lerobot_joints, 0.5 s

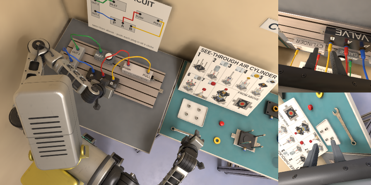R joints -4 29 28 133 -140 90 -78, 410 -380 148, 71 0 -70, -69 17 -70, 33. L joints 84 37 -100 136 -140 91 -71, 397 103 127, 62 0 -79, -10 99 -8, 33. Torso joints 461. Base. Camera 128 -172 1182, 28 12 -95, 55 -83 6
{"right_j1.pos": -4.2, "right_j2.pos": 29.4, "right_j3.pos": 28.3, "right_j4.pos": 132.9, "right_j5.pos": -140.1, "right_j6.pos": 90.1, "right_j7.pos": -78.1, "right_grip.pos": 30, "left_j1.pos": 84.4, "left_j2.pos": 37.4, "left_j3.pos": -100.0, "left_j4.pos": 135.9, "left_j5.pos": -140.2, "left_j6.pos": 91.1, "left_j7.pos": -71.5, "left_grip.pos": 30, "t1.pos": 460.6, "forward.pos": 0.0, "left.pos": 0.0, "turn_left.pos": 0.0}

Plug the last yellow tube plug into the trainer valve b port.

{"right_j1.pos": -4.2, "right_j2.pos": 29.3, "right_j3.pos": 28.3, "right_j4.pos": 132.9, "right_j5.pos": -140.1, "right_j6.pos": 90.2, "right_j7.pos": -78.1, "right_grip.pos": 30, "left_j1.pos": 74.1, "left_j2.pos": 25.9, "left_j3.pos": -90.8, "left_j4.pos": 134.3, "left_j5.pos": -135.0, "left_j6.pos": 82.5, "left_j7.pos": -55.9, "left_grip.pos": 30, "t1.pos": 460.6, "forward.pos": 0.0, "left.pos": 0.0, "turn_left.pos": 0.0}
